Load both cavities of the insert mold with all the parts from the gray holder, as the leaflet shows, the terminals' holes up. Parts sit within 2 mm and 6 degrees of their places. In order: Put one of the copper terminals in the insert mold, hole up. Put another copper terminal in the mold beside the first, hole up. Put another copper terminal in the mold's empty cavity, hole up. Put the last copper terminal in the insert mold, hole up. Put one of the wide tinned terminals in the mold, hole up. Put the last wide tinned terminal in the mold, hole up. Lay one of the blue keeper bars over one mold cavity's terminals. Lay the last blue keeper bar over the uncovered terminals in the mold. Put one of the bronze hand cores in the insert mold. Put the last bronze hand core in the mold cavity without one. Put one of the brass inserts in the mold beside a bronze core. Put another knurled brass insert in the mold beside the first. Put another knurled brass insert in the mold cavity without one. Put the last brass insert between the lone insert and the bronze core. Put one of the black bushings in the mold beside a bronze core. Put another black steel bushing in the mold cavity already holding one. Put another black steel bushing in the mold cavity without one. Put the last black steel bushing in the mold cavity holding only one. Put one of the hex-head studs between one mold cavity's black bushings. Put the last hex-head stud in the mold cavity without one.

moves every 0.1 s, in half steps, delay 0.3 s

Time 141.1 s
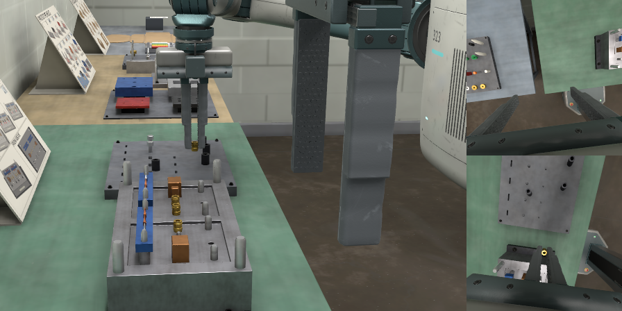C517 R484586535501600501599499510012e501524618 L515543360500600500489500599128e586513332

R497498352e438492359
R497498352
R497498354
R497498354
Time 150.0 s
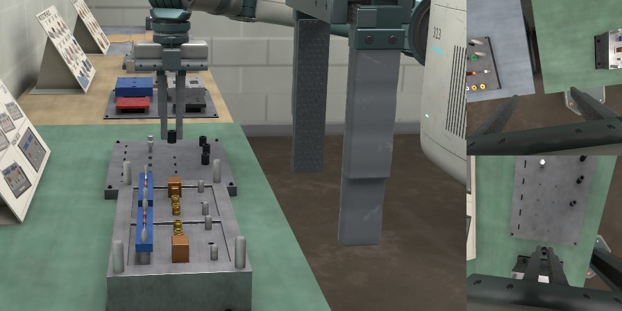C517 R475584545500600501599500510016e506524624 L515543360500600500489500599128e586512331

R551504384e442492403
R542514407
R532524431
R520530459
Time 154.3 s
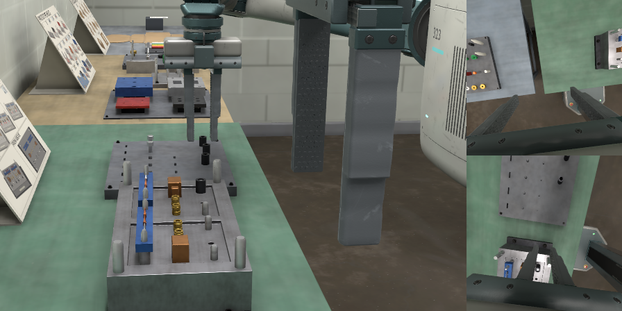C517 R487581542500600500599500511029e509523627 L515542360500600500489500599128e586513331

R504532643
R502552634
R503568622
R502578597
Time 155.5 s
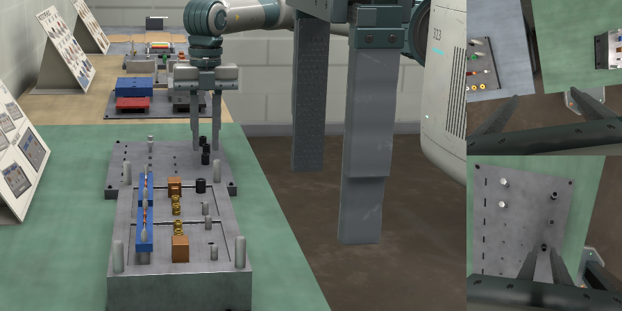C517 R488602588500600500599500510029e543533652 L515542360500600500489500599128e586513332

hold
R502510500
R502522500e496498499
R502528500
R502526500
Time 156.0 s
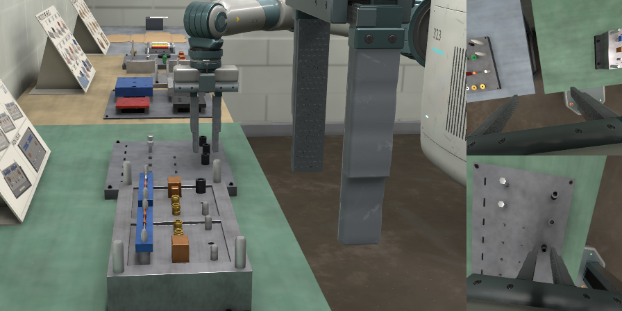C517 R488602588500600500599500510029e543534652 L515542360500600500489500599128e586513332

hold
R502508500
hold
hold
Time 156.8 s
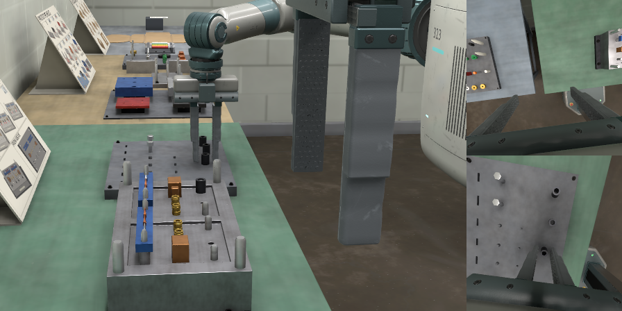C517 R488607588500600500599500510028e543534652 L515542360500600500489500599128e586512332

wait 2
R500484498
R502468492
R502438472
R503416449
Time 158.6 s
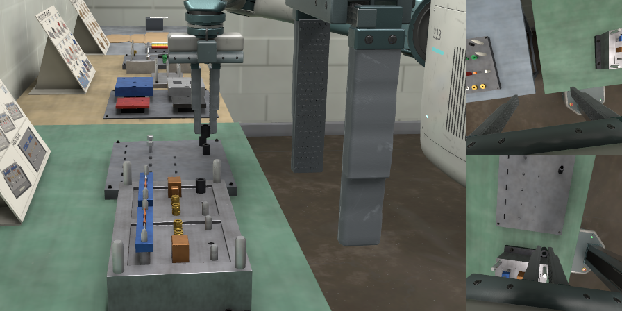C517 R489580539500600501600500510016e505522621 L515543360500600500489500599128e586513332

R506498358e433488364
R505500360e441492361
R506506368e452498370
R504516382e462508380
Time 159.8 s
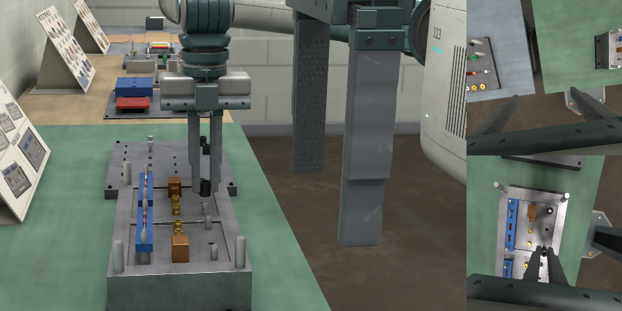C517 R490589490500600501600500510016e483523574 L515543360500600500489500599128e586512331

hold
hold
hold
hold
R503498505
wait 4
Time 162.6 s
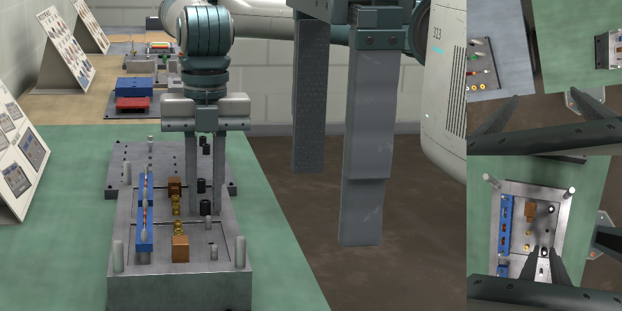C517 R490596490500600501600500510025e483528574 L515543360500600500489500599128e586512331

R502458546
R500438574
R500430600
R501434619
R501448630e550474624
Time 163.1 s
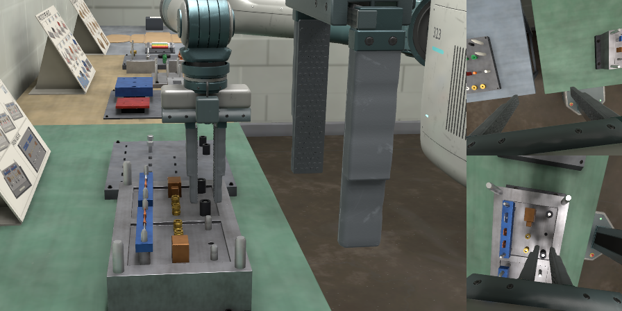C517 R490591496500600500600500510025e484524580 L515543360500600500489500599128e586512331

R500464635e558486630
R498480641500500500500e569496631
R500490644e577504630
R502496644
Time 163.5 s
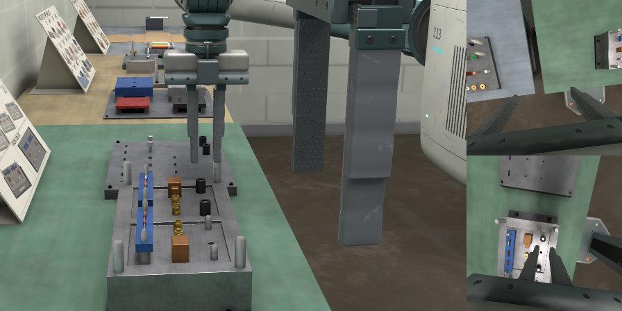C517 R489582516500600500600500510025e492520600 L515543360500600500489500599128e586512331

R502498644
R502498644502500500504
R500498646
R500500646
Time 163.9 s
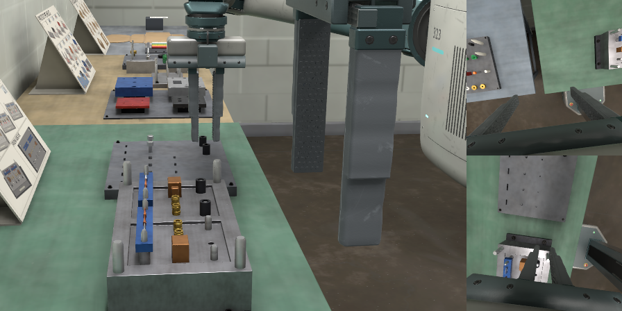C517 R489580539500600499600500510025e505521622 L515542360500600500489500599128e586512331

R500500644
R500502644500500498500e610512583
R500506644
R500516642
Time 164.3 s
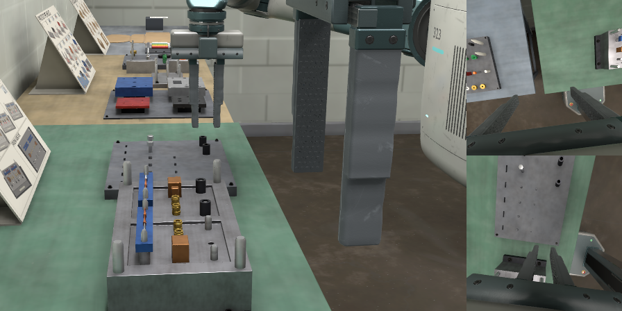C517 R488580562500600500600500510029e522525639 L515543360500600500489500599128e586512331

R501530638
R501548631
R501564623
R501576605
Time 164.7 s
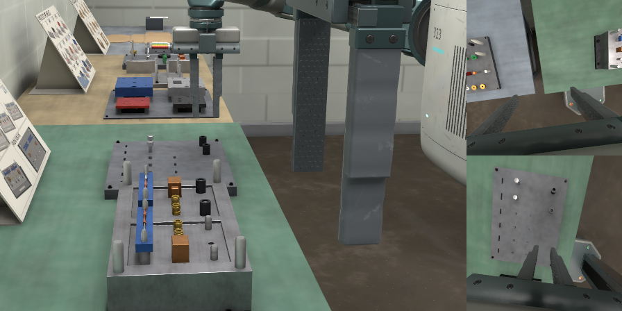C517 R488583585501600499600500510029e541527651 L515542360500600500489500599128e586512331

R502580582
R502570554
R501554531
R501534513
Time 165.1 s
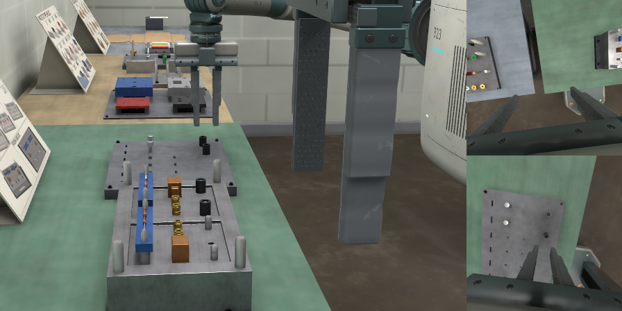C517 R488594603501600499599499510029e553531657 L515542360500600500489500599128e586512331

hold
hold
hold
hold
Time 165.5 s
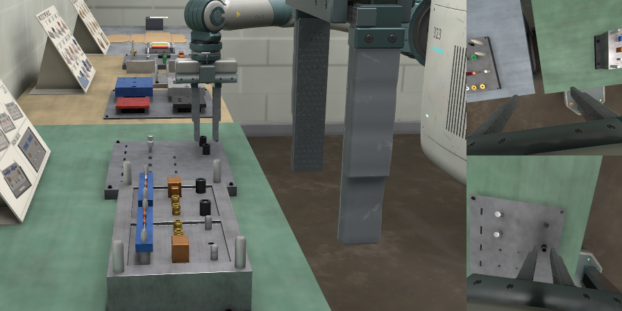C517 R488602607501600500600499510029e556532657 L515542360500600500489500599128e586512332

hold
hold
R502498498
R503498497
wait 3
R502512500
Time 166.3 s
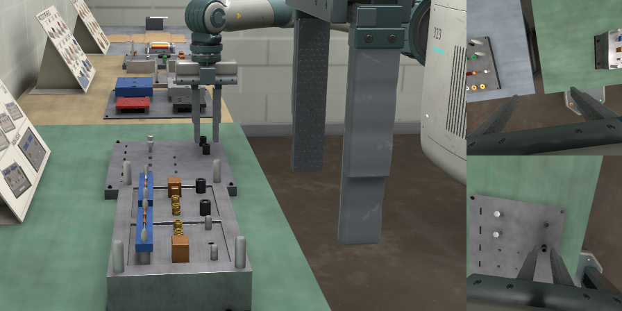C517 R488602606500600500600500510029e556533657 L515542360500600500489500599128e586512332

R500522500
R500528500
R502526500
hold
R502508500
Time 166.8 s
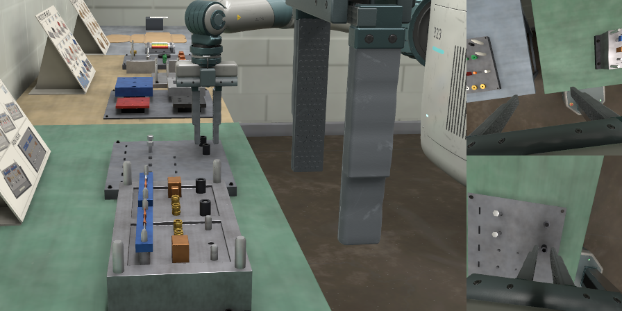C517 R488604606501600500600500510029e555533657 L515542360500600500489500599128e586512331

R502502500
hold
R502500500500500500471
R502498500
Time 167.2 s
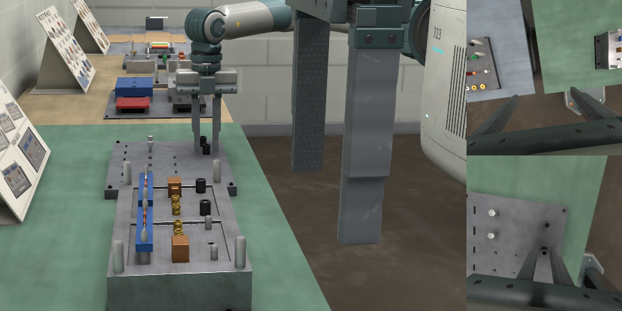C517 R488607606501600500600499510029e555534657 L515542360500600500489500599128e586512331

hold
hold
hold
hold
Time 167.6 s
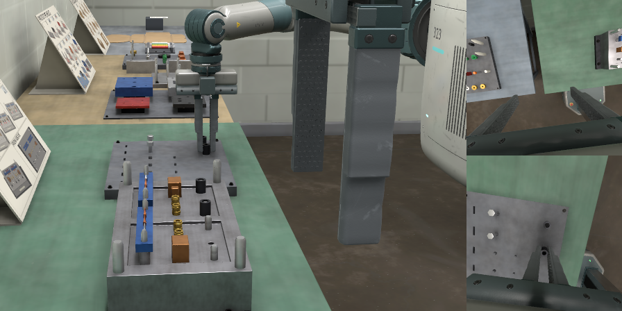C517 R488607606501600500600499510016e555534657 L515542360500600500489500599128e586512331

R500484498
R502468492
R502440472
R503418449e468480489 Le496500501
R503406425
R505406407
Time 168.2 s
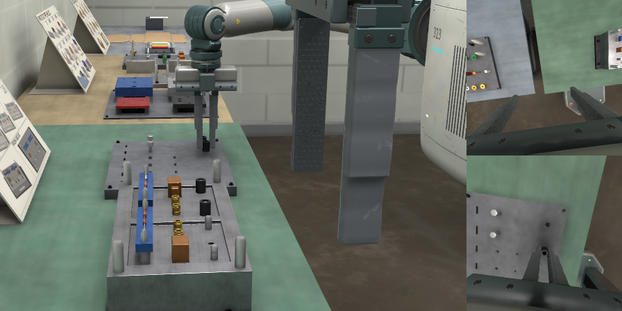C517 R488603605500600500600500510016e555533657 L515542360500600500489500599128e586512331

R507416391
R507428381
R507444372
R506458368e393470437
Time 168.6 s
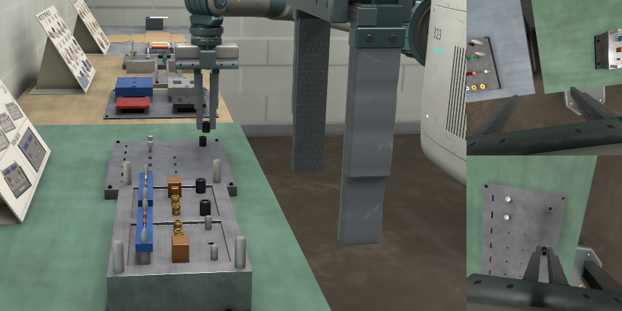C517 R488588591500600500600500510016e545529653 L515542360500600500489500599128e586513332

R506476364
R505488362
R507494360
R505496360
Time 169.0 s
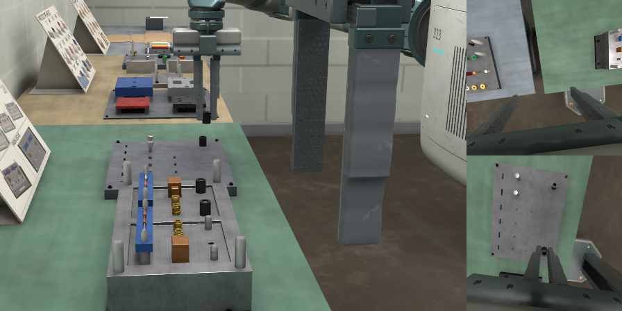C517 R488581570500600500600500510016e528525644 L515543360500600500489500599128e586513332

R505498360
R505500360e401486387
R507500360e408480381
R507498360e414480372
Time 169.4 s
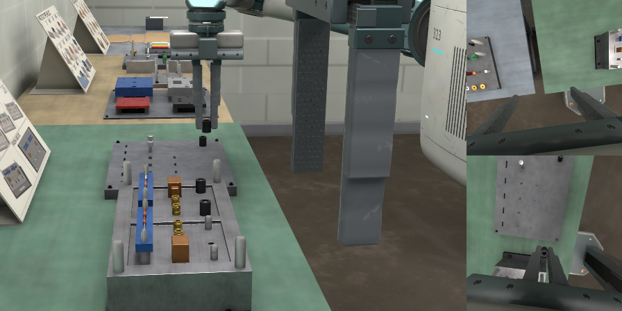C517 R489580547501600501600499510016e510522628 L515543360500600500489500599128e586513332

R507498360
R505498360
R505498360
R505498360
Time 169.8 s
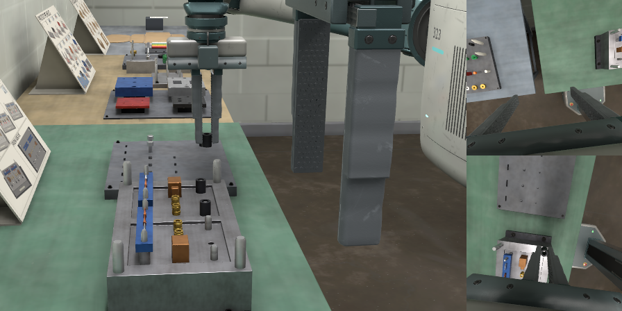C517 R490580524501600501600499510016e496519608 L515543360500600500489500599128e586512331

R507498360
R507500362
R507508372
R505518386e481504385
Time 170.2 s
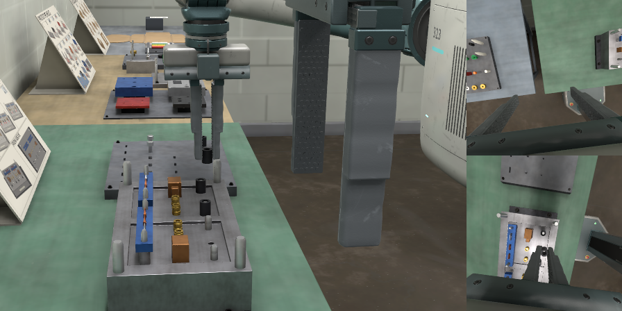C517 R490580500501600501600499510016e486518585 L515543360500600500489500599128e586512331

R504532411
R505542435
R503542462
R502534482
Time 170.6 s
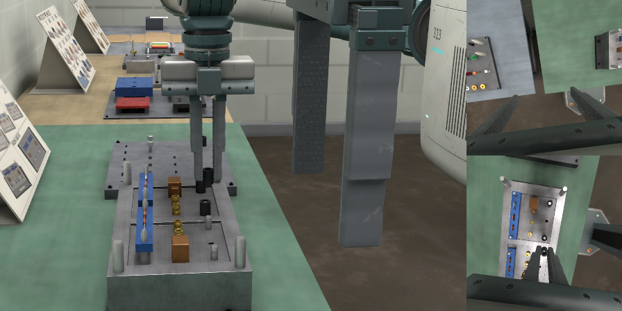C517 R491583481501600501600499510016e482518565 L515543360500600500489500599128e586513332

R503520497500500502500
R502510500
hold
hold
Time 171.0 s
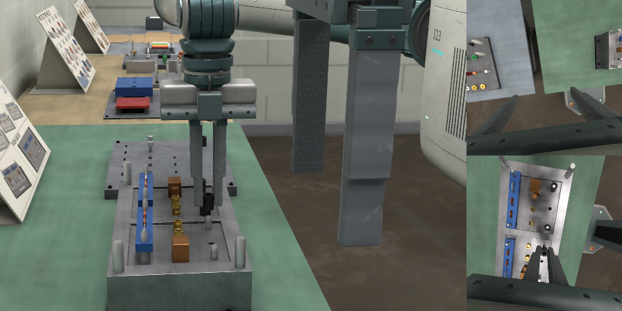C517 R491589476501600500600499510016e482522560 L515543360500600500489500599128e586513332

hold
hold
hold
hold
R503498505
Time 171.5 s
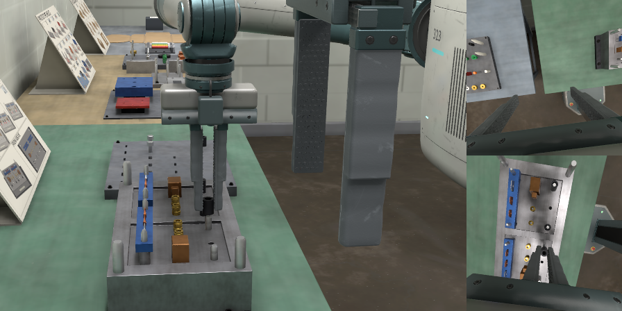C517 R491590476500600500600500510016e482522560 L515543360500600500489500599128e586513332

hold
hold
R501498504
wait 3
R502500502
R502502502
R503508503
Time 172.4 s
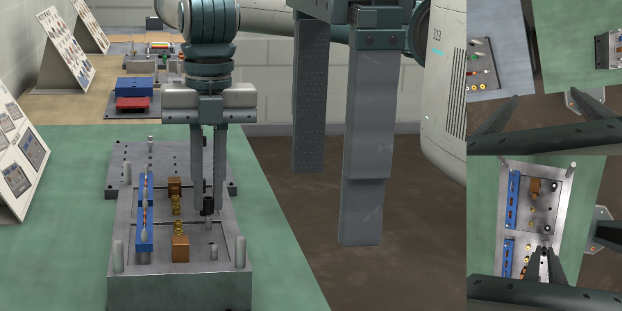C517 R491590476500600500600500510016e482522560 L515543360500600500489500599128e586513332

R504512501
R502520502
R502524502
R502526502
R502522502
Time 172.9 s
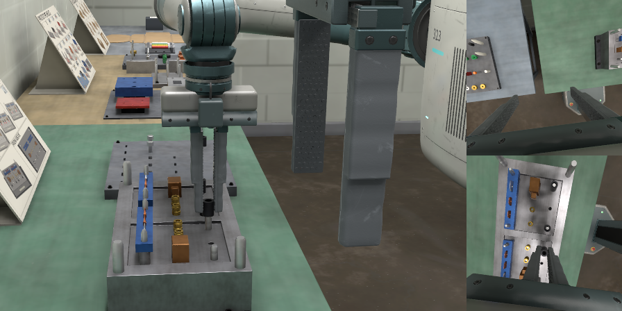C517 R491591476500600500600500510016e482523560 L515543360500600500489500599128e586513332

R502514502
hold
hold
hold
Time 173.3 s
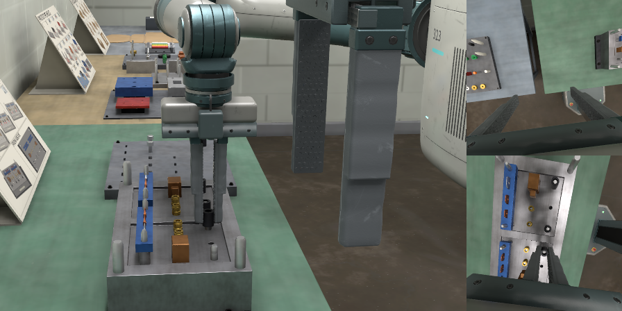C517 R491595476500600500600500510016e481526560 L515543360500600500489500599128e586513332

R502500502498500500510
R502498502498500500509
hold
hold
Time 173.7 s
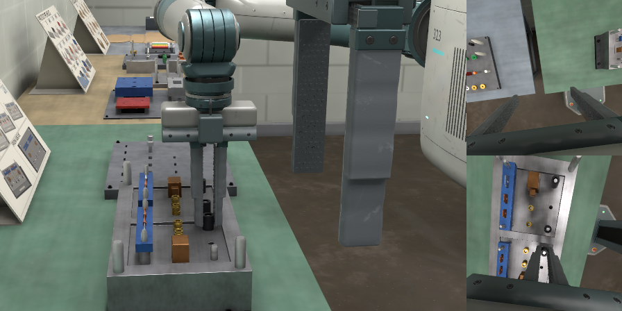C517 R491596476500600500600500510023e481526560 L515543360500600500489500599128e586513332

R503496505
R503484515
R501468533
R498446563
R499430592
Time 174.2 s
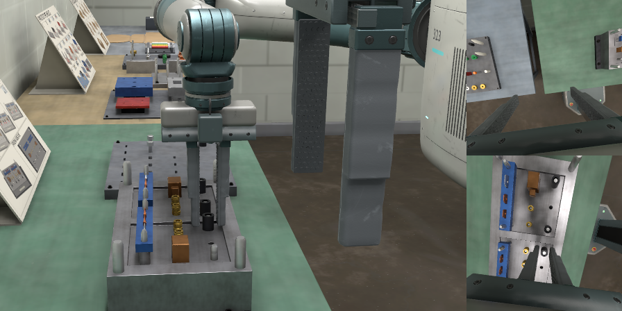C517 R491596476500600500600500510025e481526561 L515543360500600500489500599128e586513332

R498430616
R499440631
R497460641
R497474647502500500500e547492636
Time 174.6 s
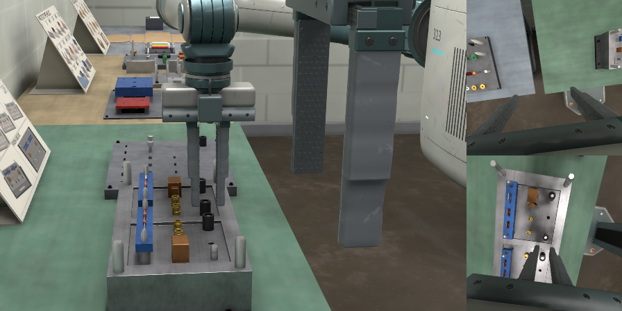C517 R491587486500600499600500510025e483521574 L515543360500600500489500599128e586513332

R497488649e556498640
R499494649e565502638
R499498649
R496498651
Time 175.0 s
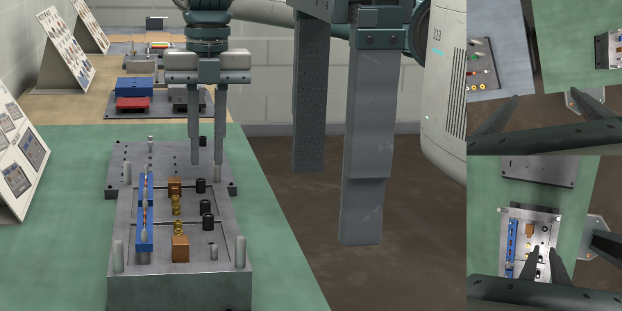C517 R490581509500600499600500510025e491519597 L515543360500600500489500599128e586513332

R496498651
R496500651502500498504
R497500649e601516613
R499500649e605514604
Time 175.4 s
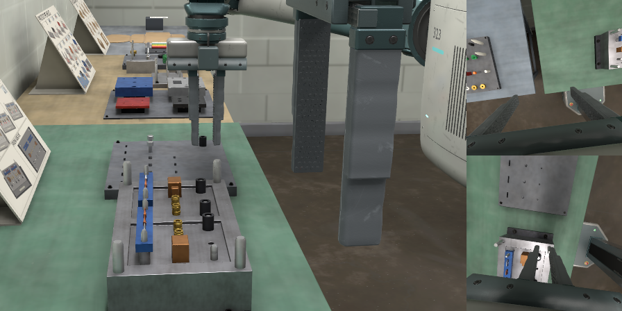C517 R489580533500600499599500510025e504521620 L515543360500600500489500599128e586513331

R499498649e611510597
R497498649
R497498649
R497500649
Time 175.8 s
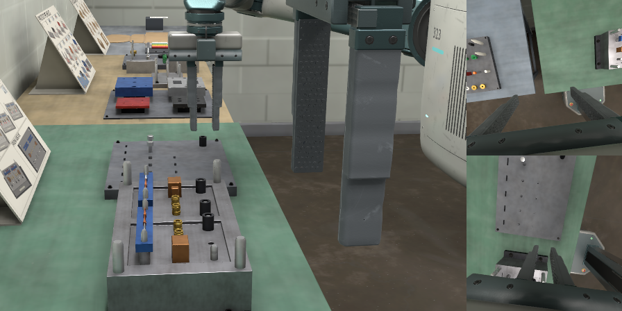C517 R488580557500600499599500510029e521523638 L515542360500600500489500599128e586512331

R497502649
R497508649
R497520647
R498534643
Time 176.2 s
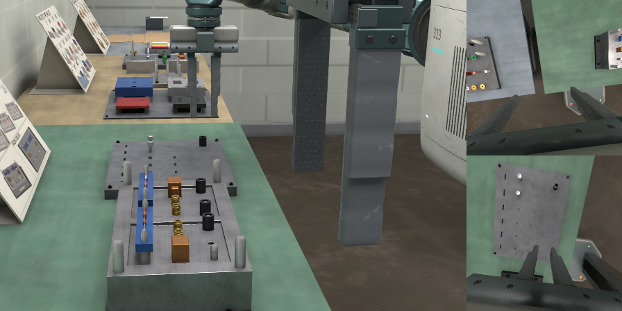C517 R487580581500600499599500510029e539526650 L515542360500600500489500599128e586513331

R498554635
R499568623
R498580600
R500582574
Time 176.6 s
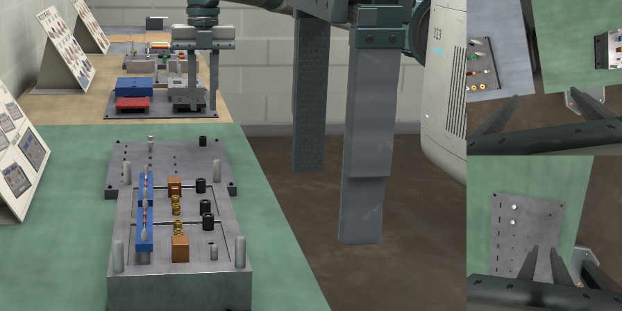C517 R486584605501600499599499510029e554530657 L515542360500600500489500599128e586513332

R500568545
R501548523
R502526509
hold
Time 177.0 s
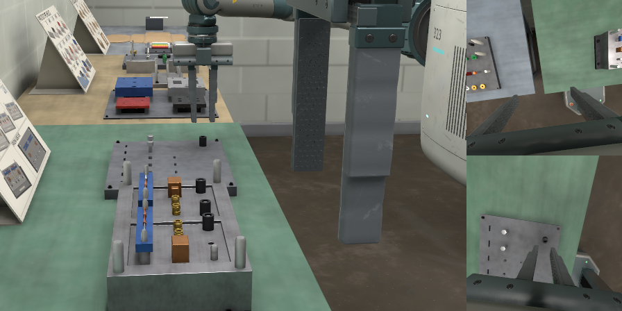C517 R485597621501600500599499510029e561532659 L515542360500600500489500599128e586513332

hold
hold
hold
hold
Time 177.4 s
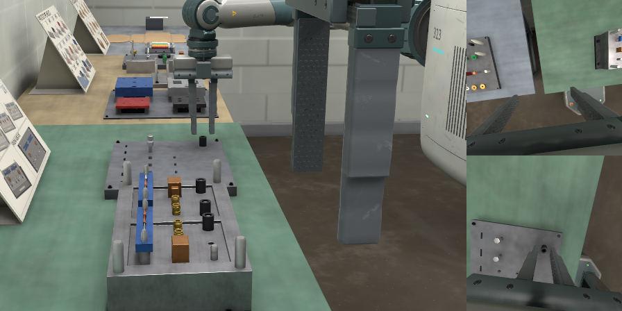C517 R485602623501600500599499510029e562532659 L515542360500600500489500599128e586513332

hold
R500498498
R501498496
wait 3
R502510500
R502522500
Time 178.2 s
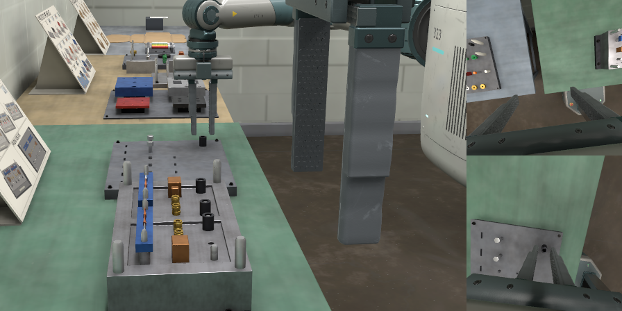C517 R485602622500600500600500510029e562532659 L515542360500600500489500599128e586513332

R502528500
R502526500
hold
R502508498
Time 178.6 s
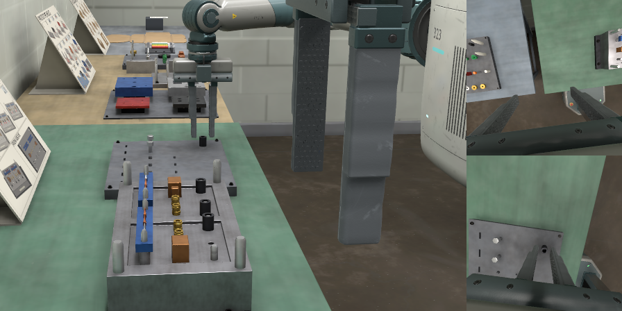C517 R485605622500600500599500510029e562533659 L515542360500600500489500599128e586513332

hold
hold
hold
R502498500500500500471
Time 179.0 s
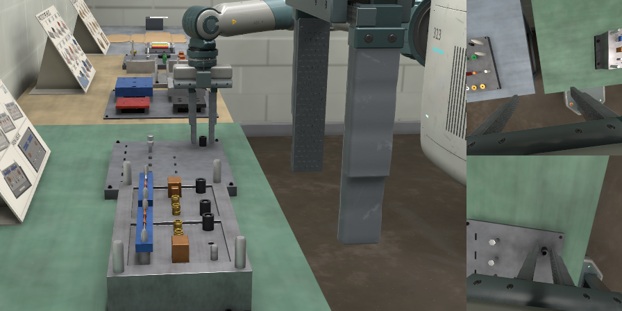C517 R485607622500600500600500510029e561533659 L515542360500600500489500599128e586513332

hold
hold
hold
hold
hold
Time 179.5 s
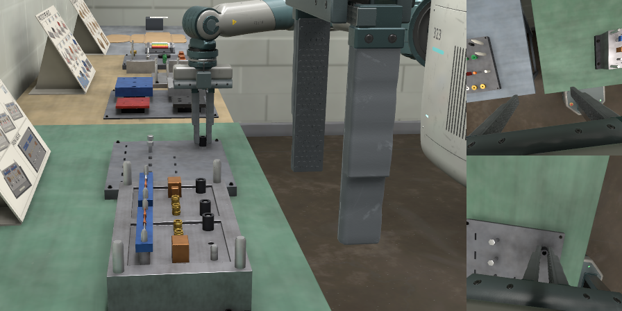C517 R485607622500600500599500510016e561533659 L515542360500600500489500599128e586513332

R501484496
R502466490
R503436470
R504412448
R506404421e460480489 Le496500501
R506406401
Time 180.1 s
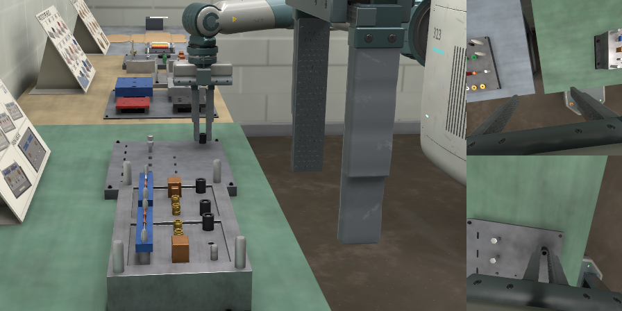C517 R485603621500600500600500510016e561533659 L515542360500600500489500599128e586513332

R508416385
R510428375
R509446369
R509462363
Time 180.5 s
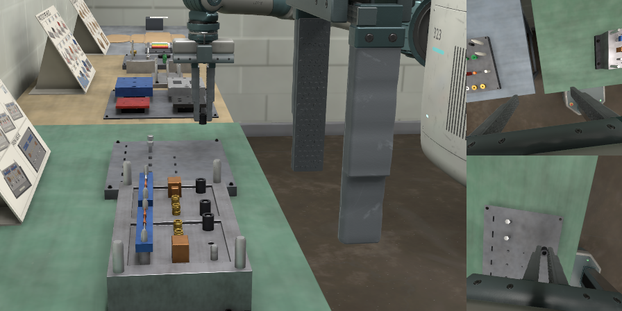C517 R486588606500600501600500510016e554529657 L515542360500600500489500599128e585513332

R510478359e397480448
R510488357e393478439
R508494356e392480432
R511498355e390484424
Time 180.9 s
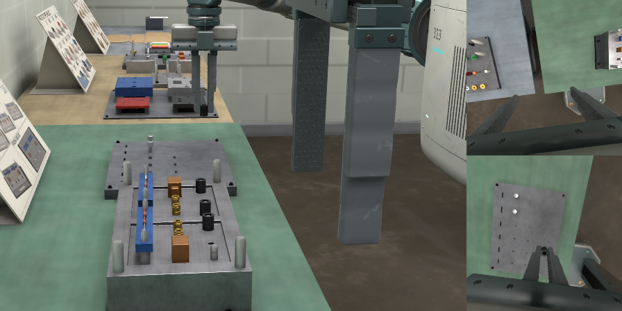C517 R487581584500600501600500510016e538526650 L515542360500600500489500599128e585513332

R511500355e390486415
R511498355e391482403
R508498356
R509498354
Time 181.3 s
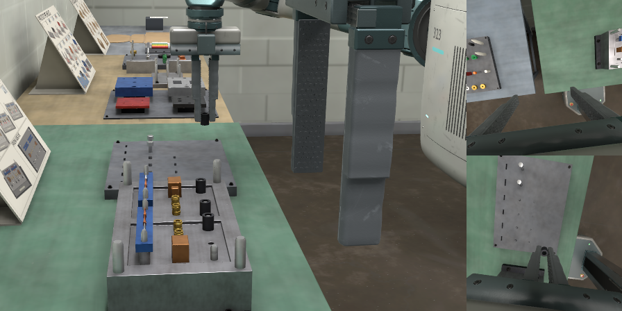C517 R488580560500600501600500510016e520523638 L515543360500600500489500599128e586513331

R509498354
R511498355
R510498357e419486369
R510498357e428484367
